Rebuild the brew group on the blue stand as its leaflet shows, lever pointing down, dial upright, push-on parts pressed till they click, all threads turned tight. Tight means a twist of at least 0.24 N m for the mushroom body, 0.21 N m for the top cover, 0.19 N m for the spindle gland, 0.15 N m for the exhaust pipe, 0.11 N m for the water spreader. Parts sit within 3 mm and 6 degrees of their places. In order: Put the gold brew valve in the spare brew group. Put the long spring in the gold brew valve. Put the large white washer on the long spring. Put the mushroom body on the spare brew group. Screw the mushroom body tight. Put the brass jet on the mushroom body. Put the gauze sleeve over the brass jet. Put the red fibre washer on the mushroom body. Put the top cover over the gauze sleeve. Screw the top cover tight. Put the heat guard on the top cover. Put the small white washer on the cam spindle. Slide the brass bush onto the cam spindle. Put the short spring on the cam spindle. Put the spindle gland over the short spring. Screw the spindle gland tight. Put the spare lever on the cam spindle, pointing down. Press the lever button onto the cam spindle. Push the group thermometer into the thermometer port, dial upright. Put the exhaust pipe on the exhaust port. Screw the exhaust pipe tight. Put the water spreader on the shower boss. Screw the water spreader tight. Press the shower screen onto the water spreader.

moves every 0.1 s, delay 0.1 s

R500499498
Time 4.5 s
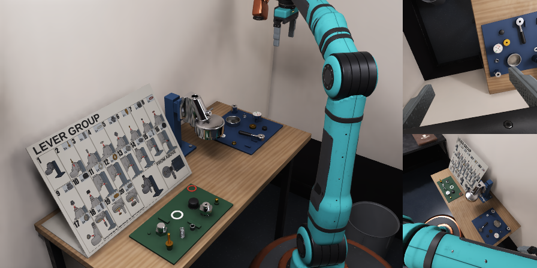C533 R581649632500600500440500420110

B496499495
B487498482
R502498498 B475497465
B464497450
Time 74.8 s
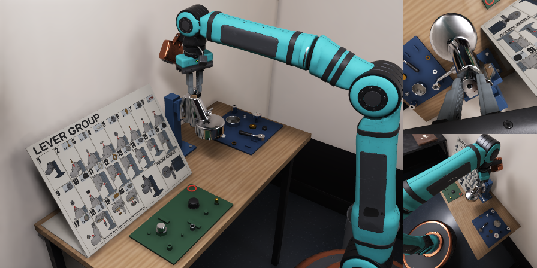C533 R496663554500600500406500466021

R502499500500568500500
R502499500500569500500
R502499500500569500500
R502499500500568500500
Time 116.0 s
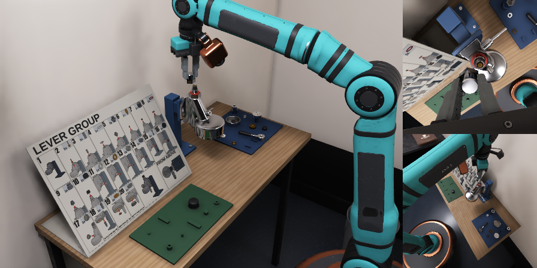C533 R494647552498600501585501552023

R505516504499494499500
R503518501
R502517500
R502513500
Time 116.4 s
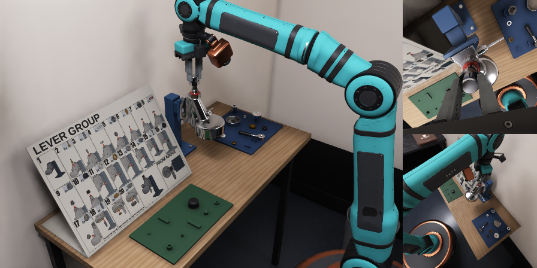C533 R496653554500600500581500559023

R501509500
hold
R502501500
hold
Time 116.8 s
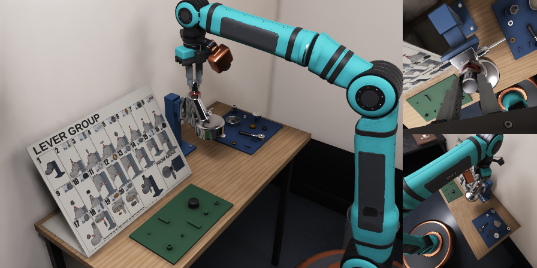C533 R496656554500600500581500559023

hold
hold
hold
R501499500
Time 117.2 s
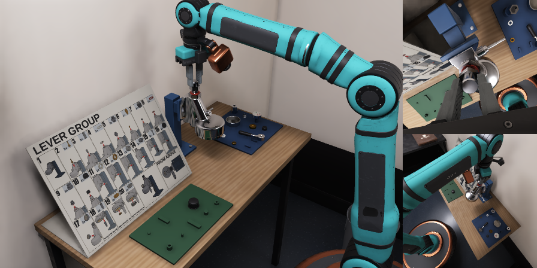C533 R496656554500600500581500559023

R501497500
hold
hold
R502499499
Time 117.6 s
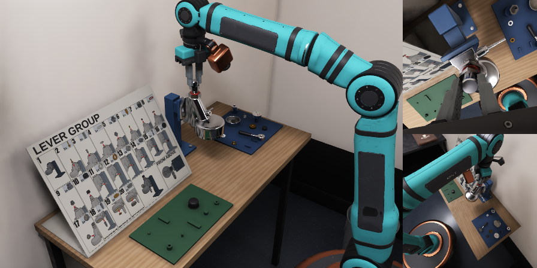C533 R496655554500600500581500559023

R501500499
R501501499
R501501500
R502501500
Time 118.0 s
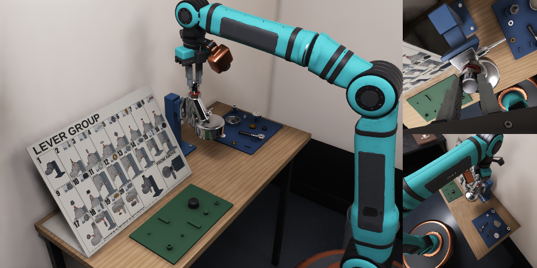C533 R496656554500600500581500559023

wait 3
R502501500
hold
hold
R503501500
R503500500
hold
R502499499
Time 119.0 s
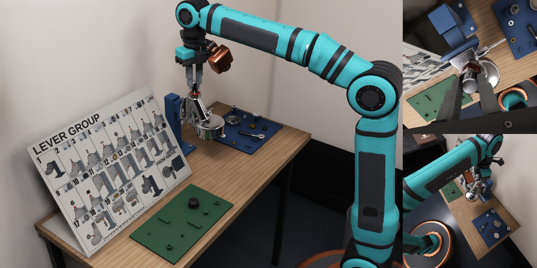C533 R496657554500600500581500559023

R501498500
hold
hold
R501500500
hold
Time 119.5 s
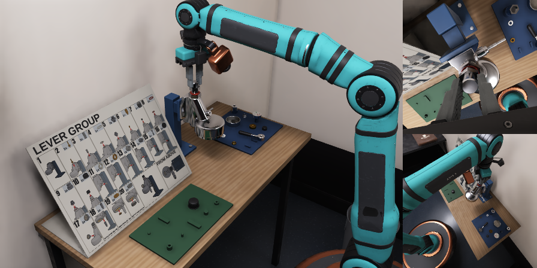C533 R496657554500600500581500559023

hold
hold
R502498499
hold
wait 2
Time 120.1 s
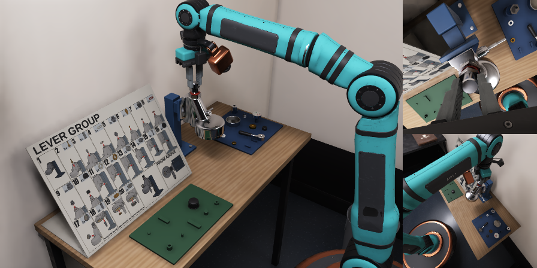C533 R496657554500600500581500559023

R501500500
R501502500500504500500
R501502500500523500500
R502501500500544500500
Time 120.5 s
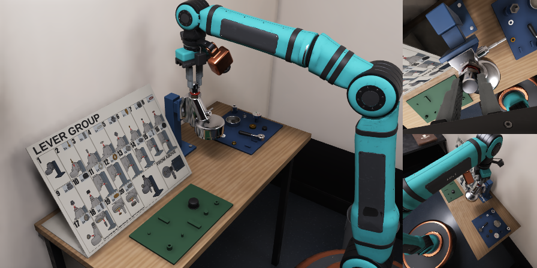C533 R496658554500600500585500553023

R502500500500560500500
R502500500500566500500
R502500500500568500500
R502500500500569500500
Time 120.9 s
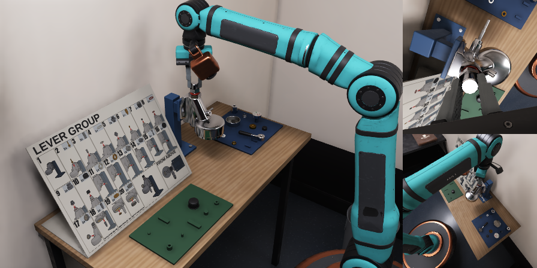C533 R496658554500600500600500492023

R502500500500569500500
R502500500500568500500
R502500500500568500500
R502500500500568500500
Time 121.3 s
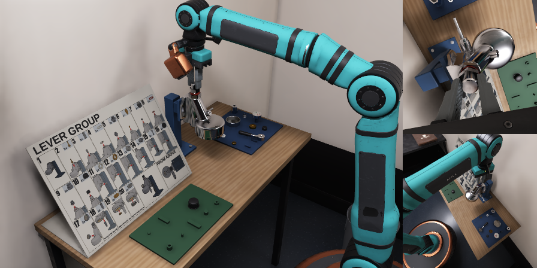C533 R496658554500600500562500422023

R502500500500569500500
R502500500500569500500
R502500499500569500500
R502500499500568500500
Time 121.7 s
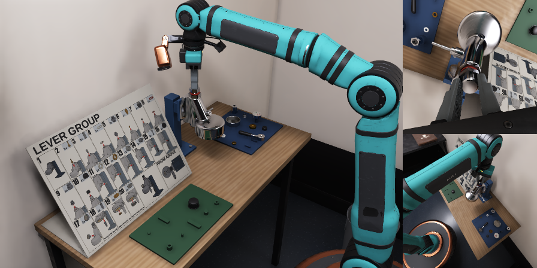C533 R496658554500600500475500403023

R502500499500568500500
R502500499500569500500
R502500499499569500500
R502500500499569500500
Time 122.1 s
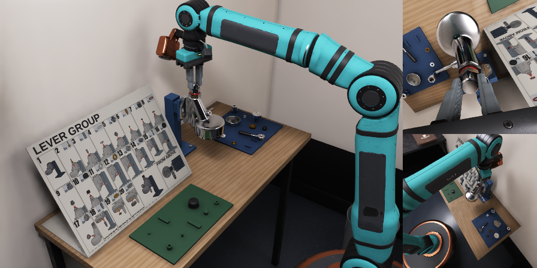C533 R496658554500600500413500452023

R501500500499568500500
R501500500500568500500
R501500500500568500500
R501500500500569500500
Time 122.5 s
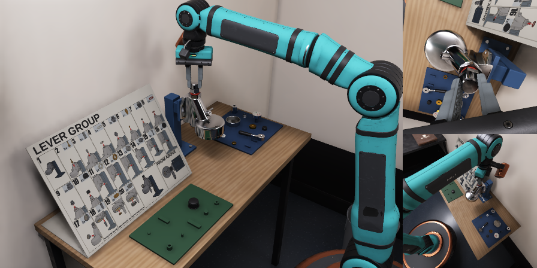C533 R496658554499600500405500530023

R501500500500569500500
R501500500500568500500
R501500500500568500500
R501500500500568500500
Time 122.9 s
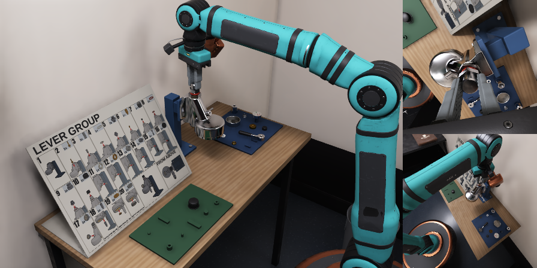C533 R496658554499600500457500590023

R501500500500559500500
R501500500500543500510
R501500500500525500507
R501500500500512500500
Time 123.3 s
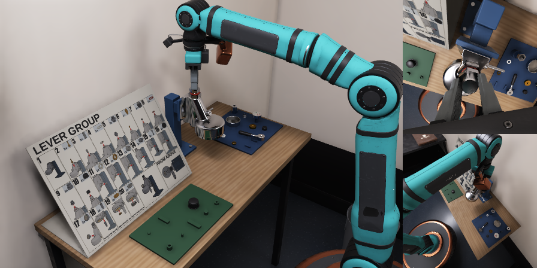C533 R496658554500600501513500599030

hold
hold
R502498499500485500500
R502498499500463500500
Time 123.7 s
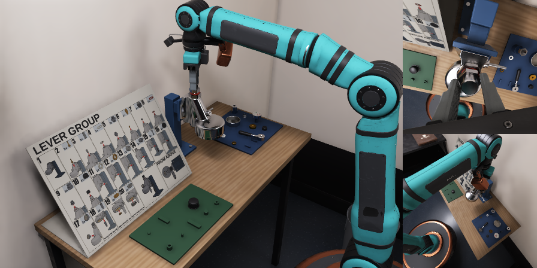C533 R496658554500600501516500599030

R502498499500444500500
R502499500500435500500
R501499500500433500500
R501499500500432500500
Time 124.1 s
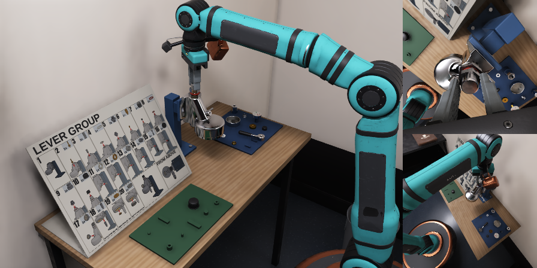C533 R496658554500600500446500584030

R502498499500432501500
R502498499500432501500
R502498499500432501500
R502499500500432500500
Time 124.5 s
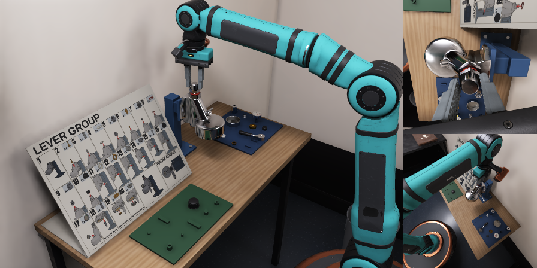C533 R496658554500600500404500528030

R502499500500431500500
R502498500500431501500
R502498500500432501500
R502498500500432501500
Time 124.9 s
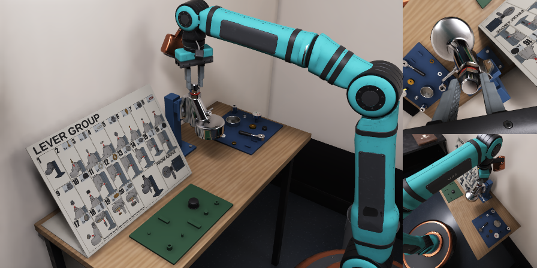C533 R496658554500600500419500441030

R502499500500432500500
R501499500500432500500
R501499500500432500500
R501498500500432500500
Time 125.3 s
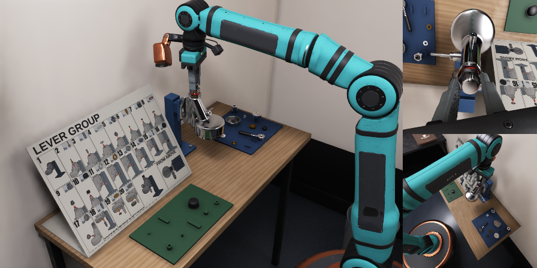C533 R496658554500600500488500401030

R502498500499432500500
R502498500499432500500
R502499500499432500500
R501499500500431500500
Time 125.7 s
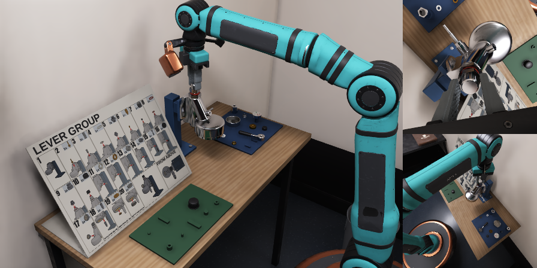C533 R496658554500600500564500423030

R501499500500431500500
R501498500500432500500
R501498500500439500500
R501498499500454500500
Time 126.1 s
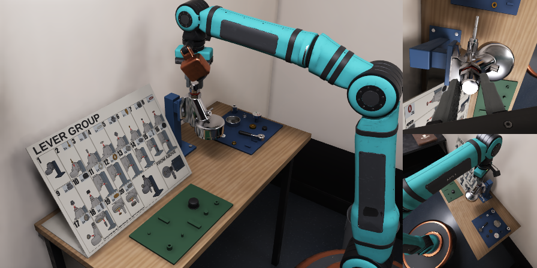C533 R496658554500600500600500492030

R501499499500471500470
R501499499500486500500
hold
hold
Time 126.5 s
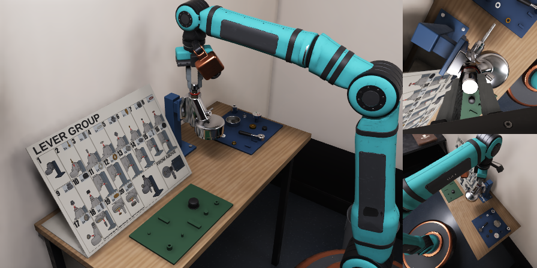C533 R496658554500600500598500518023

R502499500500510500500
R502499500500532500500
R502499500500552500500
R502499500500564500500
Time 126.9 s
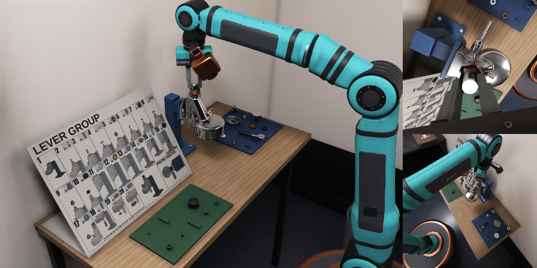C533 R496658554500600500599500488023

R502499500500567500500
R502499500500568500500
R502499500500568500500
R502499499500568500500
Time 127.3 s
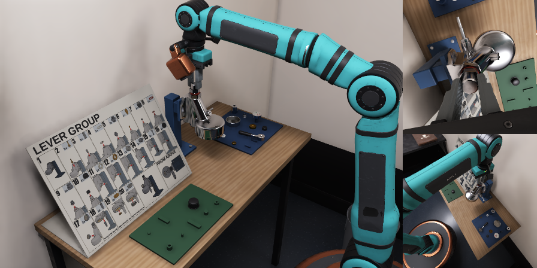C533 R496658554500600500560500420023

R502499499500568500500
R502499499500568500500
R502499499500568500500
R501499499500569500500
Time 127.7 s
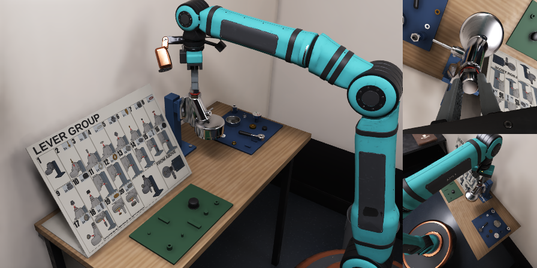C533 R496658554500600500484500401023

R501499500500569500500
R501499500500568500500
R501499500500568500500
R501499500500568500500
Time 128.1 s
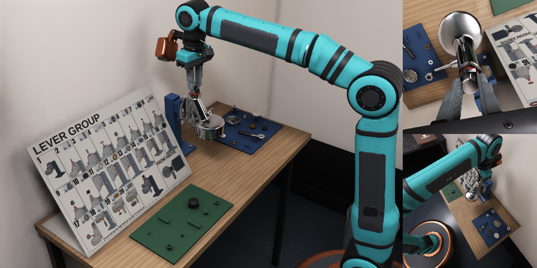C533 R496658554500600500423500436023

R501499500500568500500
R501499500500568500500
R501499500500569500500
R501499500500569500500
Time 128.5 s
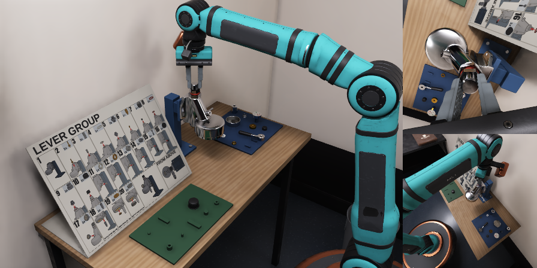C533 R496658554500600499401500512023

R501499500500568500500
R501499500500568500500
R501499500500568500500
R501499500500568500500
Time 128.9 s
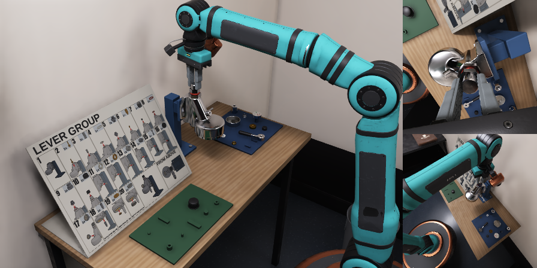C533 R496658554499600500441500581023

R501499500500564500500
R502499500500550500500
R502499500500533500500
R502499500500516500500
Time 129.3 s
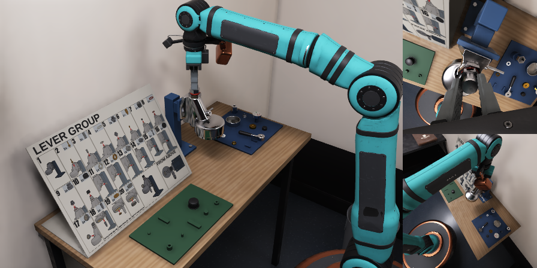C533 R496658554499600500507500600023

hold
R502499500500502500500
hold
hold
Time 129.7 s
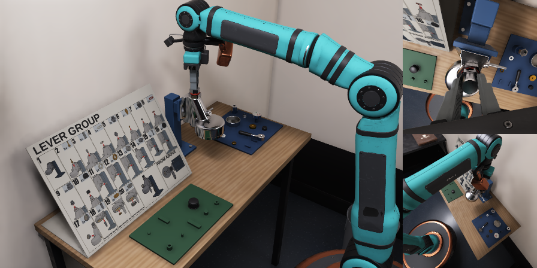C533 R496658554499600500516500599023

R501499500500500500510
R501499500500500500507
R501499500500499500500
R502498499500484500500
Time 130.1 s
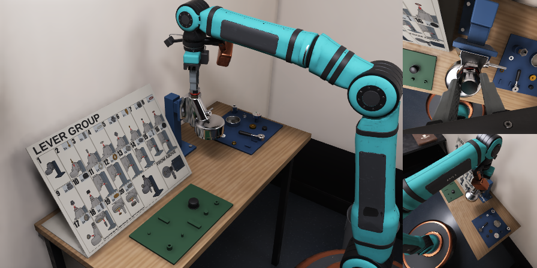C533 R496658554499600500516500599030

R502498499500462500500
R502498499500443500500
R501499499500434500500
R501499499500432500500
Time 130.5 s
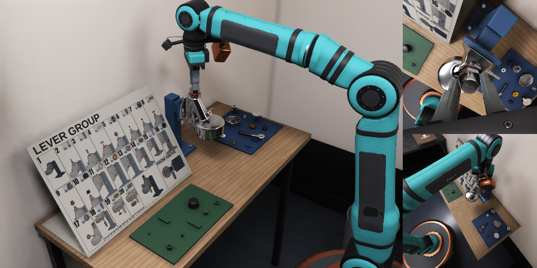C533 R496658554500600500472500596030

R502499499500432501500
R502498500500432501500
R502498500500432501500
R502499500501432501500
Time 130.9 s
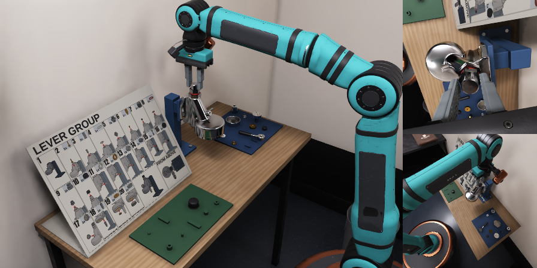C533 R496658554500600499407500536030

R502499499500432501500
R502498499500432501500
R502498500500432500500
R501499500500432500500
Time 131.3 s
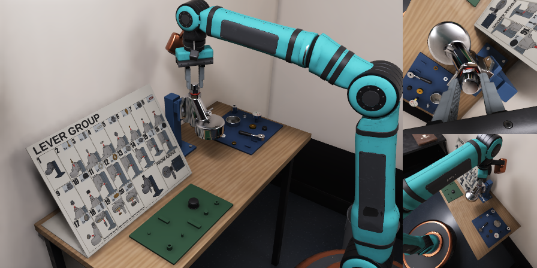C533 R496658554500600499410500457030

R502499500500431500500
R502499500500431501500
R502498500500432501500
R502498500500432501500
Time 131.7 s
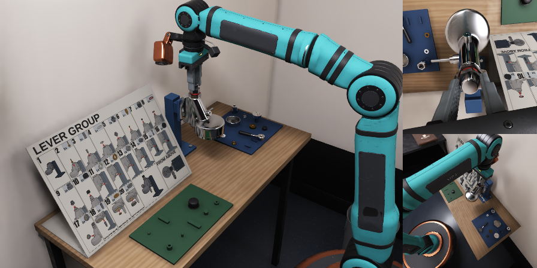C533 R496658554500600500470500405030

R501499500500432500500
R501499500500432500500
R501499500500432500500
R501499500500432500500
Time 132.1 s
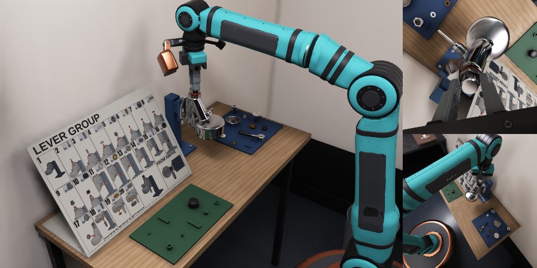C533 R496658554500600500540500408030

R502498500500432500500
R501499500500432500500
R501498500500432500500
R501499500500440499500
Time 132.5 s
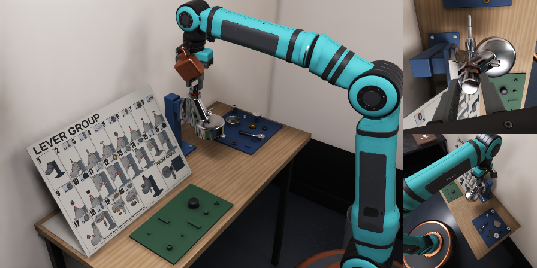C533 R496658554499600501597501475030

R502499500500455499500
R502499500500473499470
R502498499500487500500
hold
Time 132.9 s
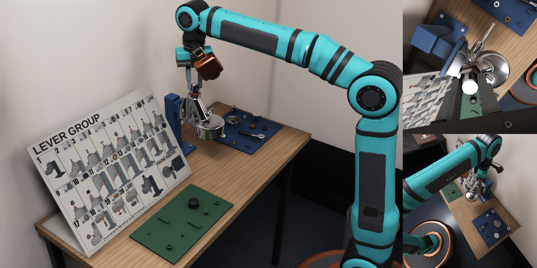C533 R496658554500600501599500517023

hold
R502498499500512500500
R502498499500534500500
R502498499500554500500
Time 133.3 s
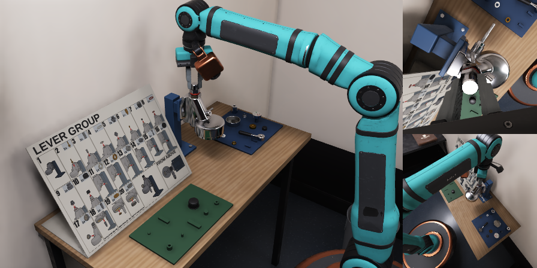C533 R496658554500600501600500505023

R502498499500565500500
R502498499500568500500
R502498499500569500500
R502498499500569500500
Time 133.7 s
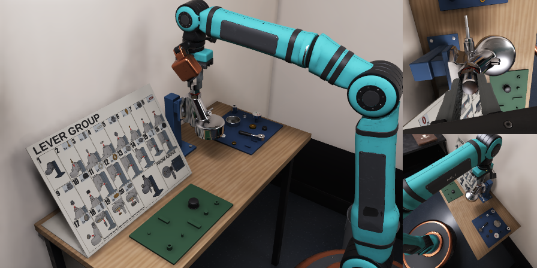C533 R496659554500600500581500441023

R502498499500569500500
R501498499500568500500
R501498499500568500500
R501498499500568500500
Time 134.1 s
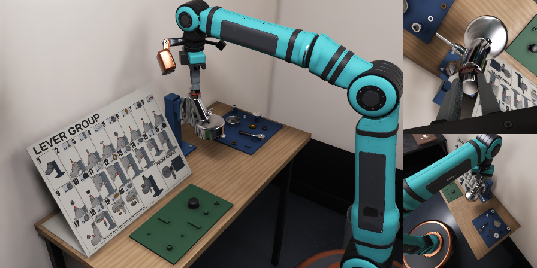C533 R496659554500600500512500401023

R501498500500568500500
R501498500500568500500
R501498500500569500500
R501498500500569500500
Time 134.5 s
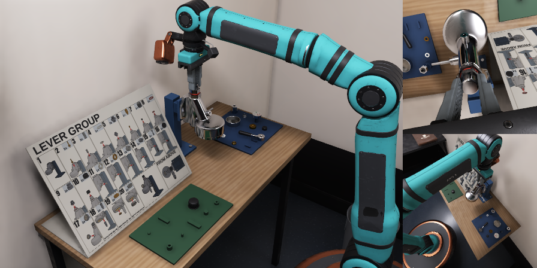C533 R496659554500600500428500430023

R501498500500568500500
R501498500500568500500
R501498500500568500500
R501498500500569500500
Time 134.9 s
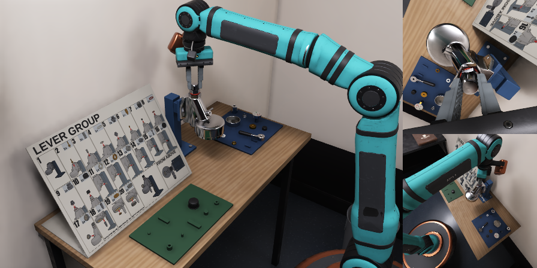C533 R496659554500600500400500504023

R501498500500568500500
R501498500500568500500
R501498500500568500500
R502498500500569500500
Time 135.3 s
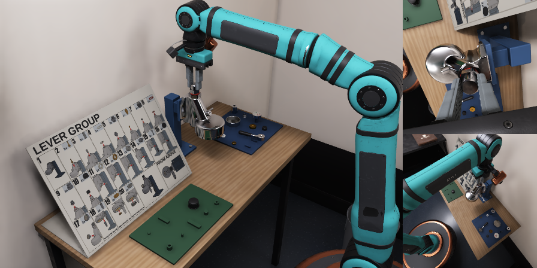C533 R496659554499600500435500576023

R502498500500569500500
R502498500500562500500
R502498500500548500500
R502498500500531500510
